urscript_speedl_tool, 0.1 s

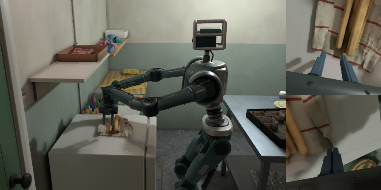R -263 732 1797, -41 90 -14, -91 -40 7, 2. L -210 694 1541, -8 99 9, 100 8 2, 34. Base. Camera 773, 0 32 95, 100 0 0

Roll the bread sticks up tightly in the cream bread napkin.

speedl(in_tool([0.000, 0.000, 0.000, 0.00, 0.00, 0.00]), a=5) # right
rq_move(245) # right
speedl(in_tool([-0.013, -0.057, 0.020, 0.11, 0.10, 0.01]), a=5) # left
rq_move(176) # left
set_base([0.000, 0.000, 0.00])
